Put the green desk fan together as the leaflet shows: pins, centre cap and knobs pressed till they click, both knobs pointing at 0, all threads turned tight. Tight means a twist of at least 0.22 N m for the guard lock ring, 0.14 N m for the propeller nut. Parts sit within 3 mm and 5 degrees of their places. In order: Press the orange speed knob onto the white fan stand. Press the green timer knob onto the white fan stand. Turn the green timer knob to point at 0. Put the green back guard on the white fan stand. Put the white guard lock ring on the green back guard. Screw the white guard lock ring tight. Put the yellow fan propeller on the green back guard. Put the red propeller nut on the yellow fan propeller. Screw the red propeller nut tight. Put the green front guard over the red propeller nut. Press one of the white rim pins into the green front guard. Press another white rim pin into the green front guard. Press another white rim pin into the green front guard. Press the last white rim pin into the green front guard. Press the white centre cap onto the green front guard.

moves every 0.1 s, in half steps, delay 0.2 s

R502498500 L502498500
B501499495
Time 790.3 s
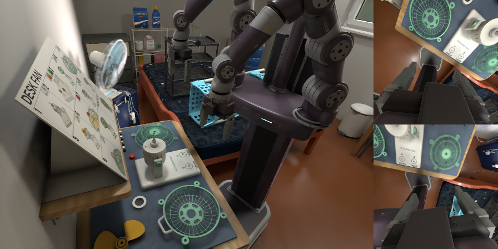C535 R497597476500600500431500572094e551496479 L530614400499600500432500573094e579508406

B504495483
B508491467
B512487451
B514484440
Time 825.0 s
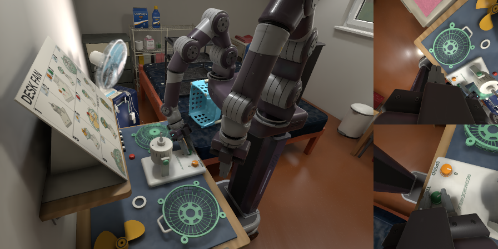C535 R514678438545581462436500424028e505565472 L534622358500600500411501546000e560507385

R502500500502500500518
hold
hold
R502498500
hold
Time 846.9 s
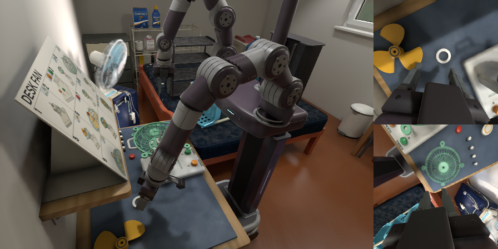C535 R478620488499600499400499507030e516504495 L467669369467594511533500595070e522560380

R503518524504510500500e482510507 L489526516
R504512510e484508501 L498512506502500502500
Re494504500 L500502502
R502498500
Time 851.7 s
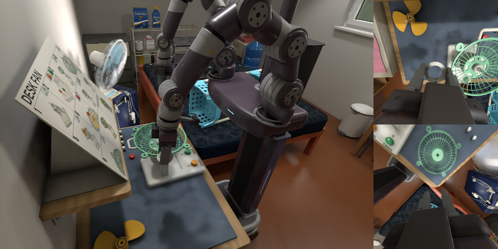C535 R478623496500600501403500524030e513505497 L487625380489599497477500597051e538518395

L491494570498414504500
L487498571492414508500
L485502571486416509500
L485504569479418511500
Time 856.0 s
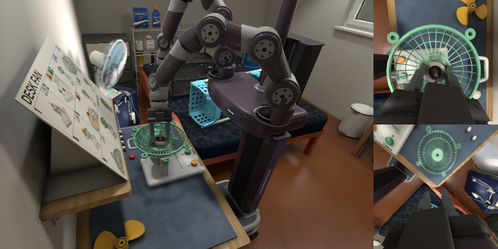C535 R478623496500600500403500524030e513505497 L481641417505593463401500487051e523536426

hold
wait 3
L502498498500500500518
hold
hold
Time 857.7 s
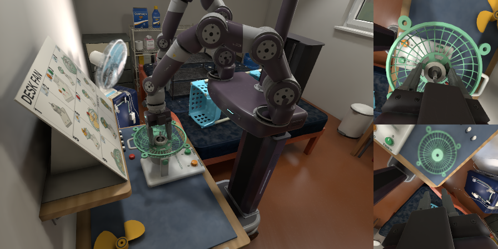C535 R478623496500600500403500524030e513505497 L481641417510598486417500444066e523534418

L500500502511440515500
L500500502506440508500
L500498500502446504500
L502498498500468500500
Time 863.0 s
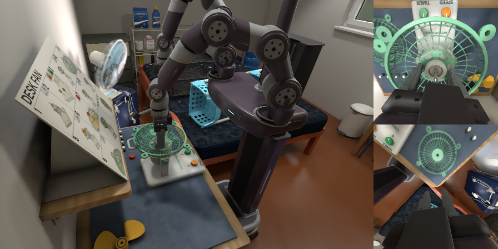C535 R478623496500600500403500524030e513505497 L481642418501600500517500401065e524532415

hold
L502498498500474500500
L502500498500446502500
L502500498500420502500
L504498498500400500500
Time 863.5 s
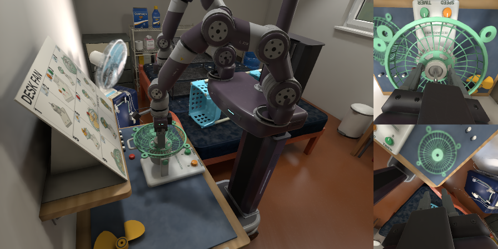C535 R478623496500600500403500524030e513505497 L481642418501600500524500403065e524532415

L504498498500392500500
L502498498498390500500
L502498498498390500500
L502498500498390500500
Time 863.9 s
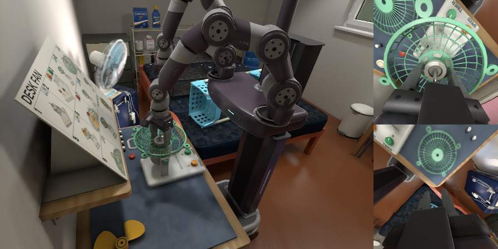C535 R478623496500600500403500524030e513505497 L481643418500600500587500450065e525532414

L502500500500392500500
L502500498500392500500
L504498498498390500500
L504498500498390500500
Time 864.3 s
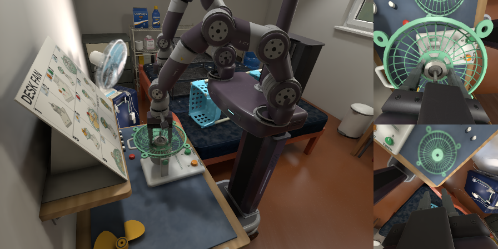C535 R478623496500600500403500524030e513505497 L481643418500600500595500530065e524532414

L502498500500390500500
L502498498500390500500
L502498498498392500500
L502498500498392500500
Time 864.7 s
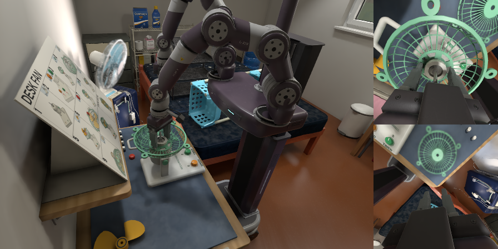C535 R478623496500600500403500524030e513505497 L481643418500600500542500591065e524532414

L502498500500390502500
L502498500500390502500
L502498500500390500500
L502498500500390500500
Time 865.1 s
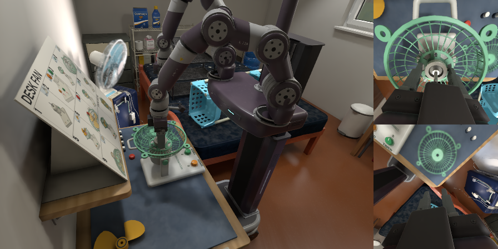C535 R478623496500600500403500524030e513505497 L481643418500600500462500592065e525532415

L502498498500390500500
L502498498500392500500
L502500500498392500500
L502500500498390500500
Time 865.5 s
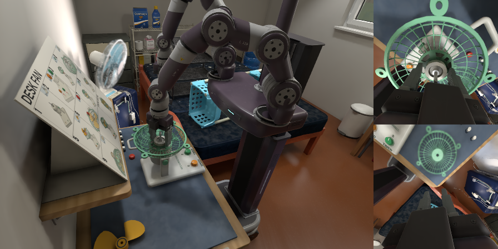C535 R478623496500600500403500524030e513505497 L481643418501600500406501534065e524532414

L502498500498390502500
L504498498500392502500
L504498498500392500500
L502498500500394500500
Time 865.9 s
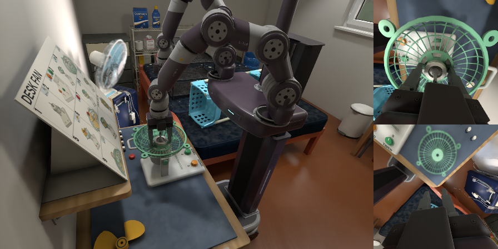C535 R478623496500600500403500524030e513505497 L481643418500600500411500454065e524532414

L502498500498416500500
L502498500498442500483
L502498500500470500500
hold
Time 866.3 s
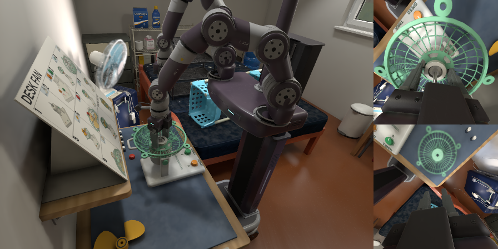C535 R478623496500600500403500524030e513505497 L481643418500600500456500410065e524532414

hold
hold
hold
L502498498500514502500
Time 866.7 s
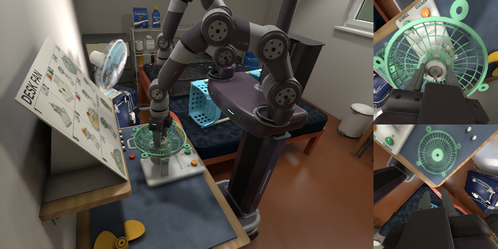C535 R478623496500600500403500524030e513505497 L481643418500600500469500405052e524532414

L502498498500538502500
L502498498500568500500
L502498498502592500500
L502498498502604500500
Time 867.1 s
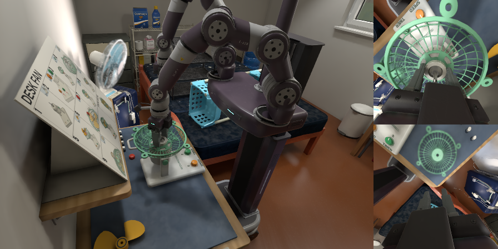C535 R478623496500600500403500524030e513505497 L481643418500600500443500418052e524532415

L504498498502608500500
L504498500502610500500
L504498500500610500500
L504498500500610498500
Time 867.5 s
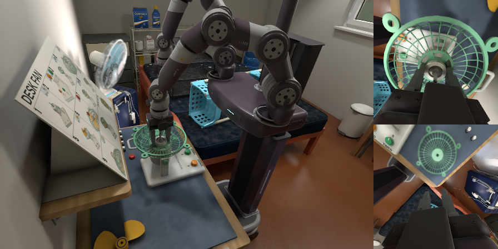C535 R478623496500600500403500524030e513505497 L481643418500600500401500484052e524532414

L504498500500610498500
L504498498500610500500
L504498498500608500500
L504498498500608500500
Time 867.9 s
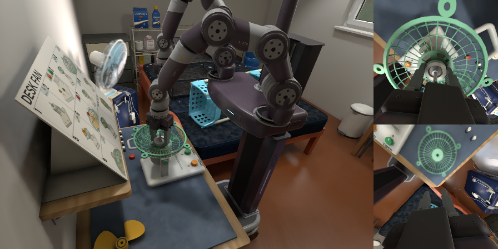C535 R478623496500600500403500524030e513505497 L480643418499600500421500562052e524532415

L504498498502610500500
L504498498502610498500
L504498500500610500500
L504498498500610500500
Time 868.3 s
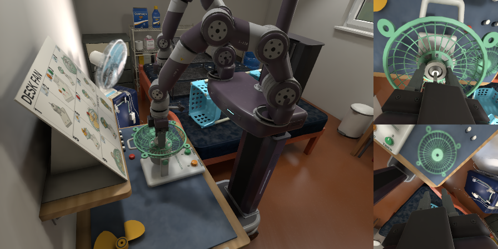C535 R478623496500600500403500524030e513505497 L480643418500600500492500600052e524532415

L504498498502610500500
L504498498502610500500
L504500498500608500500
L502500498500608498500
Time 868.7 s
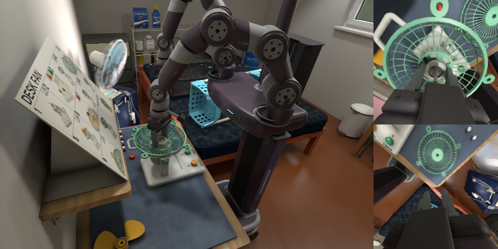C535 R478623496500600500403500524030e513505497 L480643418499600500568500573052e524532415

L502498498502610498500
L502498498502610500500
L502498498502610500500
L502498498500610500500
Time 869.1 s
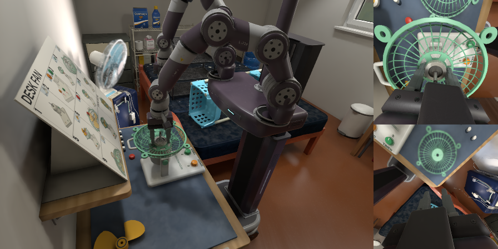C535 R478623496500600500403500524030e513505497 L481643418500600501600500510052e524532415

L502498498500610500500
L502498498500610500500
L502498498500608500500
L502498498502594500500
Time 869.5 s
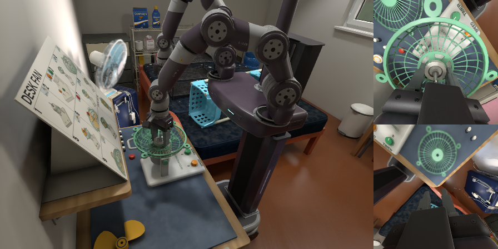C535 R478623496500600500403500524030e513505497 L481643418500600500567500426052e524532415

L502498498502572500500
L502498500500544500513
L502498500500518500500
hold
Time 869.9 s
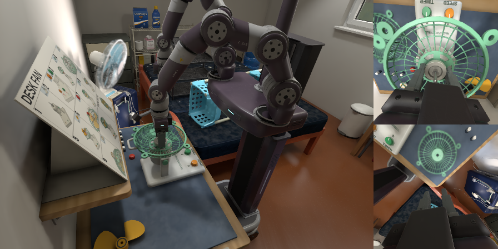C535 R478623496500600500403500524030e513505497 L481643418501600500518500402053e524532415

hold
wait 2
L502500498500474502500
L502500498500446502500
L502498498500420500500
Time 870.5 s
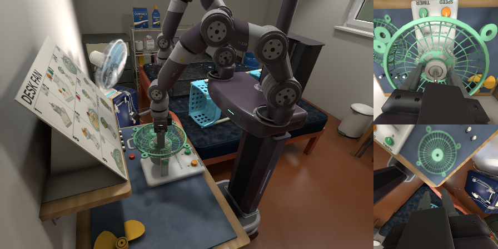C535 R478623496500600500403500524030e513505497 L481643418501600500519500402065e524532415

L502498498500400500500
L502498498498392500500
L504498498498390500500
L504498500498390500500
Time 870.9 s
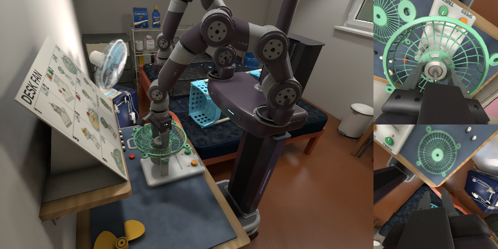C535 R478623496500600500403500524030e513505497 L481643418500600501567500426065e524532414

L502498500498390500500
L502498498498392500500
L502500498500392500500
L502500498500390502500
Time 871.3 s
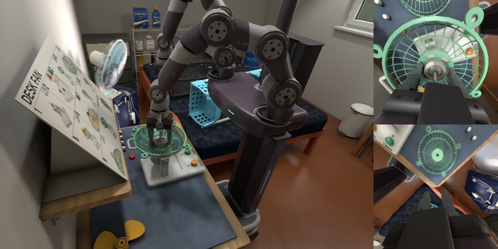C535 R478623496500600500403500524030e513505497 L481643418500600500600500500065e524532415

L502498500498390500500
L504498500500390500500
L504498500500390500500
L502498498500390500500
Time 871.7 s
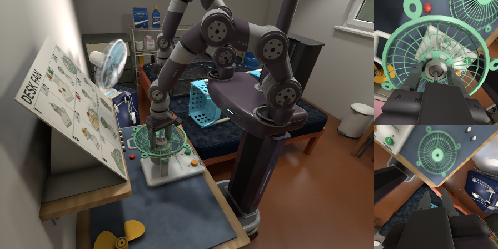C535 R478623496500600500403500524030e513505497 L481643418500600499568500573065e524532415

L502498500498392500500
L502498500498390500500
L502498500500390500500
L502498498500390500500
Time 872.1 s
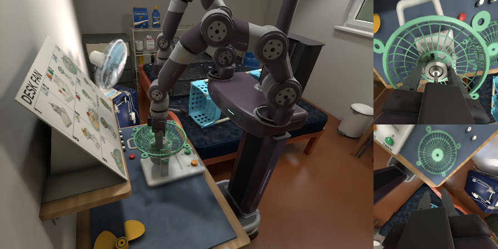C535 R478623496500600500403500524030e513505497 L481643418501600499482501598065e524532415

L504498498500392500500
L504500500500392502500
L502500500498390502500
L502498500498390500500
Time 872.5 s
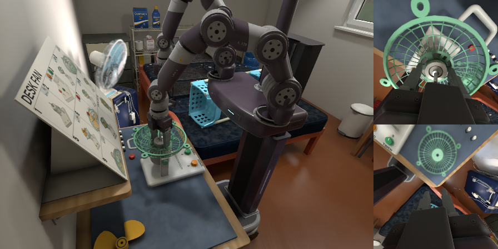C535 R478623496500600500403500524030e513505497 L481643418501600500421501562065e524532414

L502498500500392500500
L502498498500390500500
L502498498500390500500
L502498500498390502500
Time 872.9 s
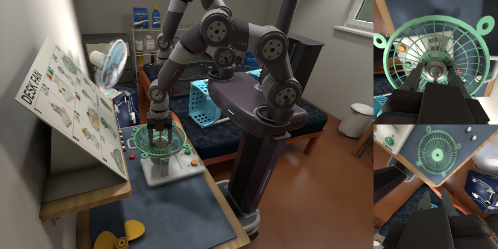C535 R478623496500600500403500524030e513505497 L481643418501600500403501474065e524532414

L502498500498396502500
L502498500500416500500
L502498498500442500483
L502498498500472500500
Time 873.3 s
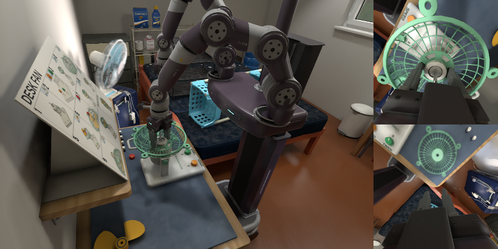C535 R478623496500600500403500524030e513505497 L481643418500600500451500413065e524532414

L502498500500492500500
hold
hold
hold
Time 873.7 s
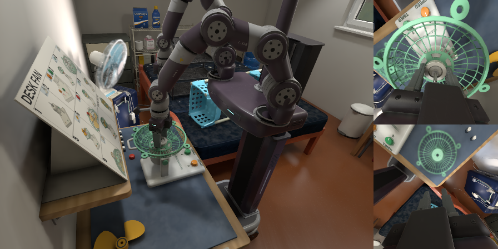C535 R478623496500600500403500524030e513505497 L481643418500600500469501405052e524532414

L502498498500514500500
L502498498500538500500
L502498500500566500500
L502500500502592500500
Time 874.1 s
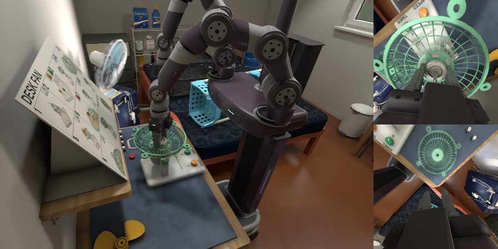C535 R478623496500600500403500524030e513505497 L481643418500600500461500408052e524532414

L502500500502606500500
L502500500502608500500
L504498500502610500500
L504498500502610500500
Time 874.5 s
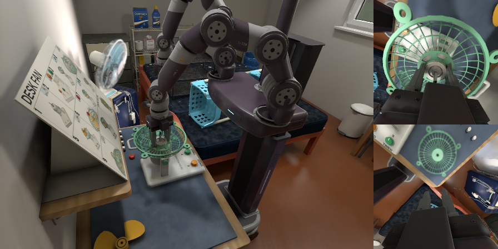C535 R478623496500600501403500524030e513505497 L481643418500600500407500463052e524532415

L504498500502608500500
L504498500502608500500
L504498500502610498500
L504498500500610498500
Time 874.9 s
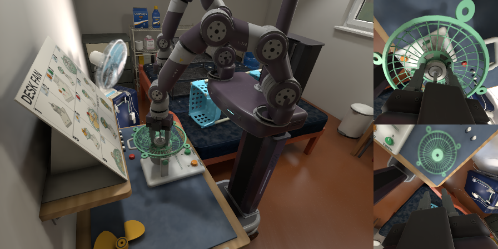C535 R478623496500600500403500524030e513505497 L480644418500600500406500534052e524532415

L504498498500610500500
L504498498500610500500
L504498498500610500500
L504498498500610498500
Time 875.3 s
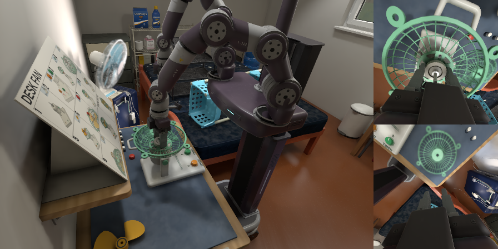C535 R478623496500600500403500524030e513505497 L480644418500600499472500596052e524532415

L504498498500610498500
L504498498502610500500
L502498498502608500500
L502498498502608498500
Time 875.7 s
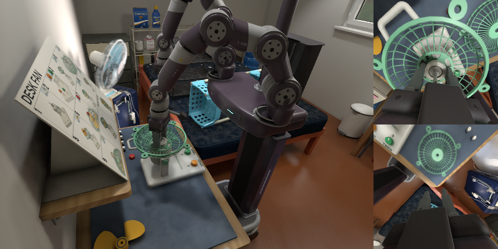C535 R478623496500600500403500524030e513505497 L480644418499600499552501586052e524532415

L502498498500610498500
L502498498500610500500
L502498498500610500500
L502498498500610500500
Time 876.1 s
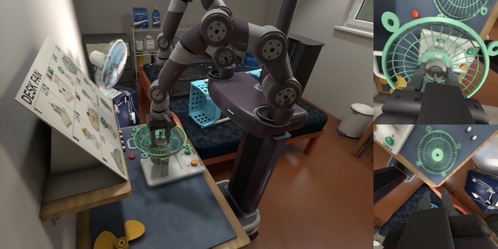C535 R478623496500600500403500524030e513505497 L480644418499600500598501520052e524532415

L502498498502610500500
L502498498502610498500
L500498498500610500500
L502498500500610500500
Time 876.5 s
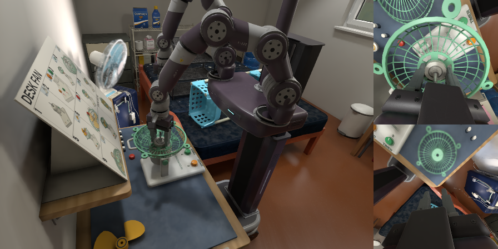C535 R478623496500600500403500524030e513505497 L481644418500600501581501441052e524532414

L500498500500596500500
L500498500500570500500
L502498500500542500513
L502498500500518500500
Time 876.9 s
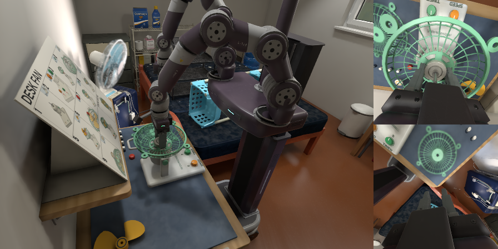C535 R478623496500600501403500524030e513505497 L481644418500600500530500404052e523532415

hold
hold
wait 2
L502498498500476502500
L502498498500446502500
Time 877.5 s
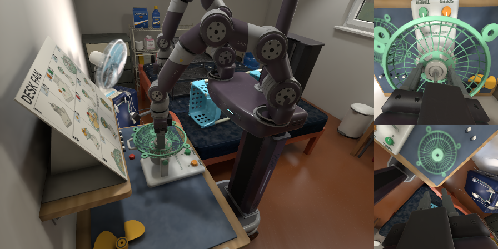C535 R478623496500600500403500524030e513505497 L481644418500600500517500401065e523532415

L502500498500420500500
L502500498500402500500
L502498498498392500500
L504498498498390500500
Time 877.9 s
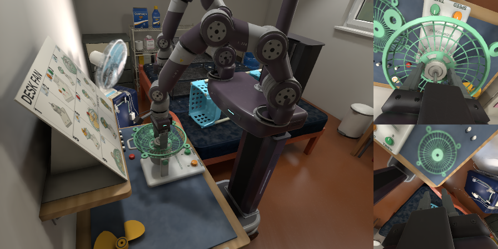C535 R478623496500600500403500524030e513505497 L481644418500600500551501414065e523532414

L502498500500392500500
L502498500500392500500
L502498498498392500500
L502498498498392500500
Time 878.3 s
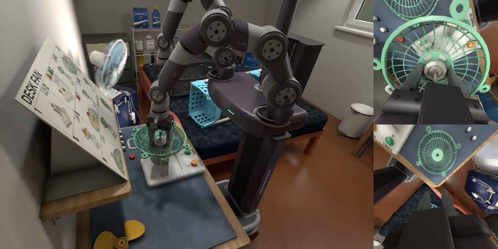C535 R478623496500600500403500524030e513505497 L481644418500600500597500478065e523532415

L502498500500392500500
L504498500500392500500
L504498498498392500500
L502498498498396500500
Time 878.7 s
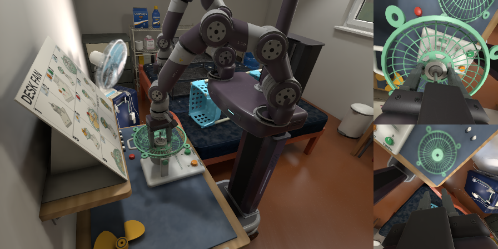C535 R478623496500600500403500524030e513505497 L481644418500600499583500556065e523532415

L502500500500418500500
L502500500500444500482
L502498498500470502500
hold
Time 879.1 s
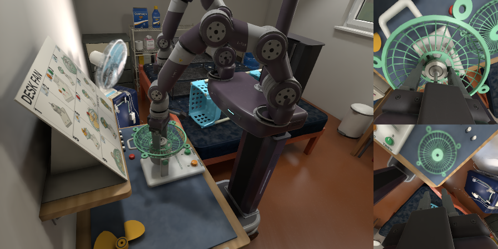C535 R478623496500600500403500524030e513505497 L481644418501600499523501597065e523533415

L502498498500500500500
hold
hold
L502498498500504500500
